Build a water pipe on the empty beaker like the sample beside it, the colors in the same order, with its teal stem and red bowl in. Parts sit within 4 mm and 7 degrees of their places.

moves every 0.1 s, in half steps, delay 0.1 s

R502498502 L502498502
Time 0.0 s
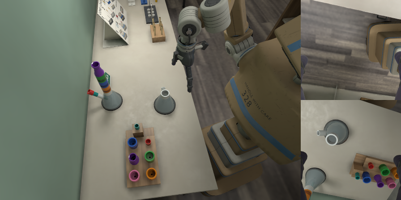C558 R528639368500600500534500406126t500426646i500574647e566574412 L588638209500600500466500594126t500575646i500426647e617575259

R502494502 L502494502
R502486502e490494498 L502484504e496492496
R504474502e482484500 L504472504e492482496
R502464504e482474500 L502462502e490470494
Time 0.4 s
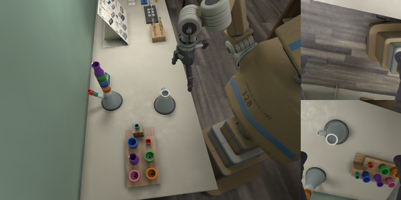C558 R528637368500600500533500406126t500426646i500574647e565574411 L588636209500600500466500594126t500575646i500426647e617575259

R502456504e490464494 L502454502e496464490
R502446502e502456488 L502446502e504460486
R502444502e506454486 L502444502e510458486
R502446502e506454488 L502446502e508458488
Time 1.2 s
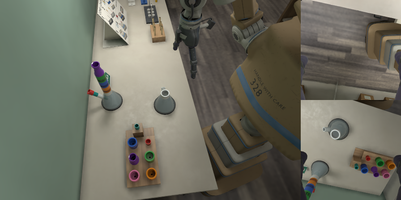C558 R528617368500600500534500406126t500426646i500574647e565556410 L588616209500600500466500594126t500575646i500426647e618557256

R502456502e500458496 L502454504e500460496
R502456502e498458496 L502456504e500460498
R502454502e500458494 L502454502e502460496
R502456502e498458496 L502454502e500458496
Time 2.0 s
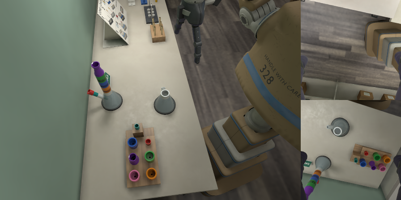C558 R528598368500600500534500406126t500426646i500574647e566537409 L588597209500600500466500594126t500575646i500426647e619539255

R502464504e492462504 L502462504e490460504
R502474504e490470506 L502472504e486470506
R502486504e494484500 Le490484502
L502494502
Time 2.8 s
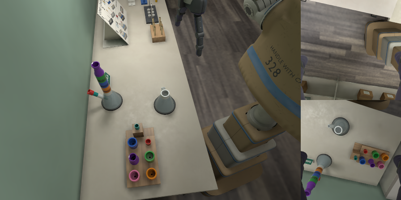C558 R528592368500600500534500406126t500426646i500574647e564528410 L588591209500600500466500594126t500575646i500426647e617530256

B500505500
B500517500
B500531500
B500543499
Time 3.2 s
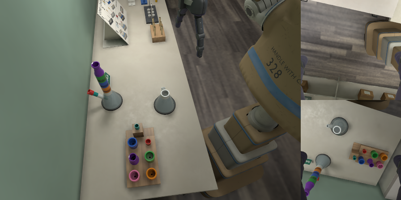C558 R529592365500600499533499406126t500426646i500574647e565528407 L589590206500600499466501594126t500575646i500426647e618529254

B500548499
B500546499
B500536500
B500523500
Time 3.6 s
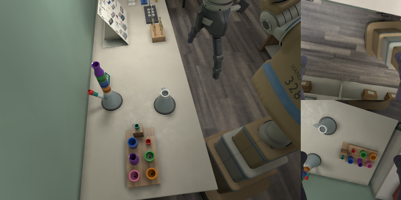C558 R536591344500600500533501406126t500426646i500574647e572528390 L596591185500600501467499594126t500575646i500426647e624530236

hold
hold
hold
hold
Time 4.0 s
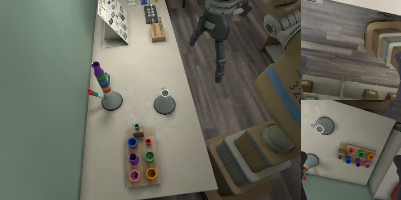C558 R537592344500600500533499406126t500426646i500574647e574529386 L596590185500600500467500594126t500575646i500426647e626529232

hold
hold
hold
hold
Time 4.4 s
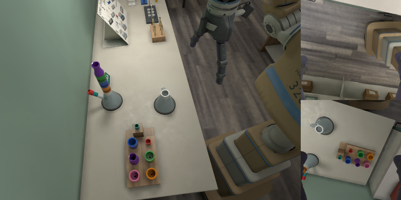C558 R537591342500600500533500406126t500426646i500574647e574528384 L597591183500600500466500594126t500575646i500426647e626529231

R494526506498506498500e484510514
R488552504496512496500t500505500i500494500e467520527
R480562504490522494500t500512500i500488500e453530535
R474558504486530492500t500512500i500489500
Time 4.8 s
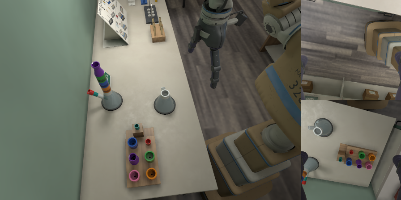C558 R535599342502600498527498404125t500428646i500570647e571530387 L597590183500600500467500594126t500575646i500426647e626529231

R474550506486534492500t500510499i500490499
R474544506486536492500t500507500i500489500
R474542504486536490500t500505500i500489500
R474540504486536490500t500505500i500488500
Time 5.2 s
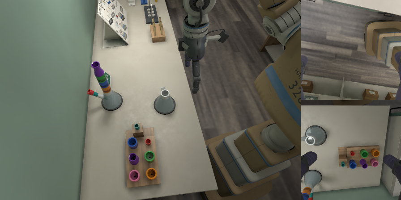C558 R529610343507599487502487401098t500442646i500556647e561539396 L597590183500600500467500594126t500575646i500426647e626529231

R472540503484536492500t500506500i500489500
R472540503486536492500t500507500i500489500
R472540503486536492500t500508500i500488500
R472540503486536492500t500508500i500488500
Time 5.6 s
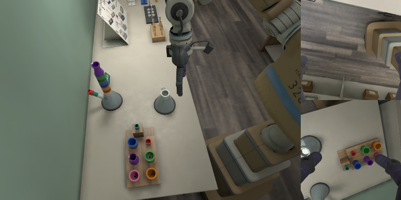C558 R523619342510596475474478406077t500449646i500543647e553548403 L597590184500600500467500594126t500575646i500426647e626529231

R472540503486534490500t500508500i500488500
R472540503486534490500t500508500i500489500
R472538503486536492500t500508500i500495500
R472540501484536492500t500511500i500496500
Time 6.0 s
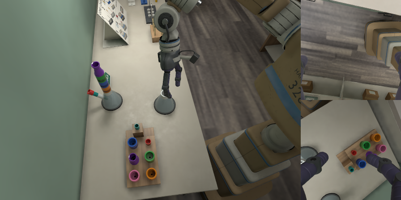C558 R516628343509593463450472418054t500459646i500529647e549558409 L597590184500600500467500594126t500575646i500426647e626529231

R472540501484536492500t500512500e492540524
R470538503486536492500t500502500i500494499
R472538501486534492500t500509498i500482495
R472538501486534490500t500504499i500495499
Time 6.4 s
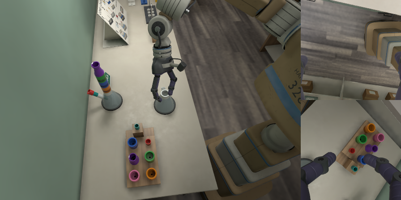C558 R509637343504588452428469438040t500469646i500525646e547567415 L597590184500600500467500594126t500575646i500426647e626529231

R472538501486536490500t500512498i500490497
R472540501486536492500t500500501i500510502
R472538501486536492500i500509502
R472540503486536492500
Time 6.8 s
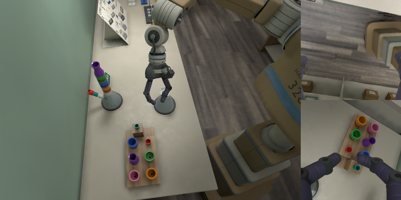C558 R502646342497583444413470462027t500476645i500520645e546576419 L597590184500600500467500594126t500575646i500426647e626529231

R474538502486536492500
R474540502486536490500
R472540499486536490500
R474538502486536492500
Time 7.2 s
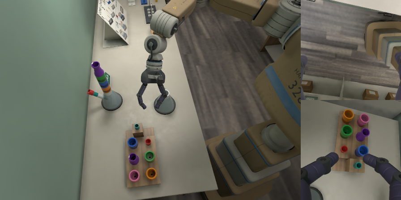C558 R496655342487577438404475489036t500473646i500526647e546585422 L597590184500600500467500594126t500575646i500426647e626529231

R474540502486536492500
R474540500486536492500e498530498
R474538500486536492500
R476540500486536492500
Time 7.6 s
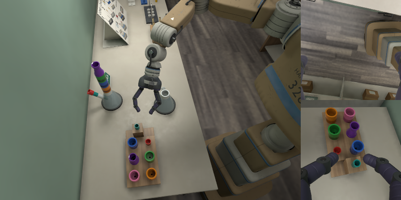C558 R489663342476572435403482517036t500473646i500526647e546592423 L597590184500600500467500594126t500575646i500426647e626529231

R478542500486536492500 L504500500
R478540500486534492500
R480544500486534492500
R480546500486534492500
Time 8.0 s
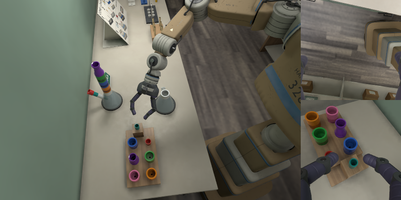C558 R483673342464568436410492542036t500473646i500526647e546600422 L597590184500600500467500594126t500575646i500426647e626529231

R484550500490528494500e500552484
R488546500494518496500e504556484
R496530500e502534488
R502510500498504500500
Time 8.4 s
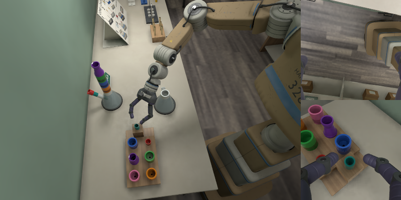C558 R479684342457566439418500558036t500473646i500526647e547610420 L597590184500600500467500594126t500575646i500426647e626529231

hold
hold
R502496500
hold
R502504498
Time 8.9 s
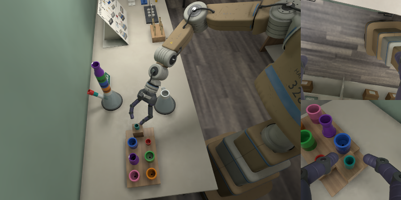C558 R479684342456566439419500558036t500473646i500526647e547611420 L597590184500600500467500594126t500575646i500426647e626529231

R500518494502498500500e498522484
R498530492e500534478
R498534494e502536478
R500534496e502534478
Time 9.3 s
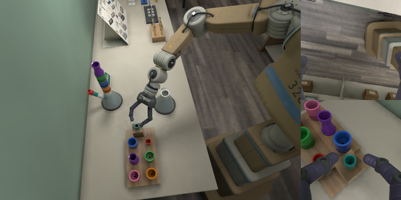C558 R479689341457566439418500557036t500473646i500526647e547615418 L597590184500600500467500594126t500575646i500426647e626529231

R500534496e504534478
R500530496t500505500i500495500e504532480
R500524498e504526482
R500512498t500505500i500495500
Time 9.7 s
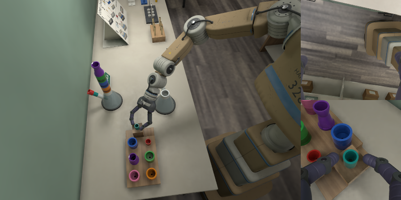C558 R478697340457566439418500557032t500476646i500524647e548622414 L597590184500600500467500594126t500575646i500426647e626530231

Rt500505500i500495500
R502498500t500505500i500495500
Rt500505500i500495500
Rt500505500i500495500
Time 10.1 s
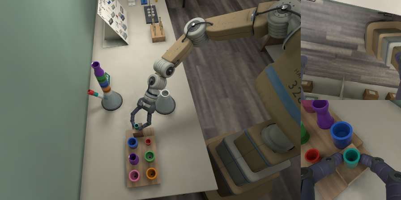C558 R478698340457566439418500558021t500482646i500519647e548624413 L597590184500600500467500594126t500575646i500426647e626529231

Rt500504499i500494498
Rt500511495i500483493
Rt500518491i500473486
Rt500519491i500472486
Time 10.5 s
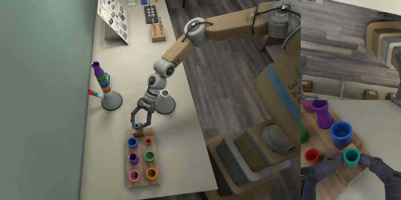C558 R478698340457566439418500558017t500483646i500517646e548624413 L597590184500600500467500594126t500575646i500426647e626529231

R504494500t500519491i500472487
R504492500
hold
hold
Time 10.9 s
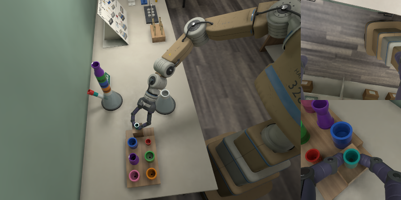C558 R478698340456566439418500558016t500484646i500517646e549624413 L597590184500600500467500594126t500575646i500426647e626529231

hold
R504474500
R504448500
R502432502
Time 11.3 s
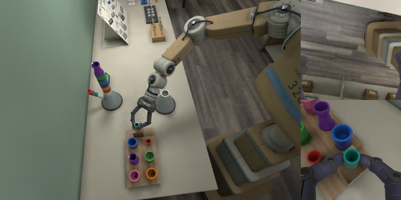C558 R478694340456566439418500558016t500484646i500517646e549623414 L597590184500600500467500594126t500575646i500426647e626529231

R502426500
R502420502
R506424508498500500500
R519440540492506498500
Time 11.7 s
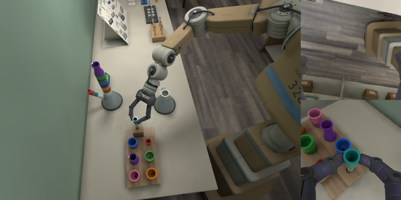C558 R479679340456566439418499558016t500484646i500517646e548616419 L597590184500600500467500594126t500575646i500426647e626529231

R533458575486512494500
R540476593480516490500
R540486597476520490500
R537494583476518490500e565502559
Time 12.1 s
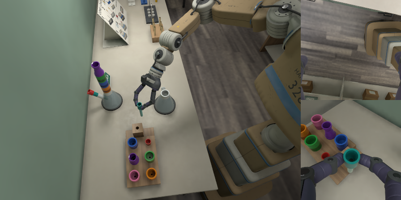C558 R485671356453561436425510565016t500484646i500517646e557611433 L597590184500600500467500594126t500575646i500426647e626529231

R531498569480516492500e565520545
R529500565482514494500e563528535
R527500565484514494500e561528529
R529500565484516492500e566526527
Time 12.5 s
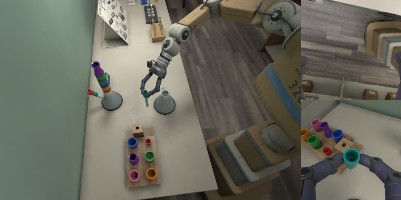C558 R491671371449555434434524571016t500484646i500517646e571613444 L597590184500600500467500594126t500575646i500426647e626530231

R529500565482516494500e564528521
R535502575480518492500e576532519
R540504591478522490500e586536516
R544508601474524490500e590536510
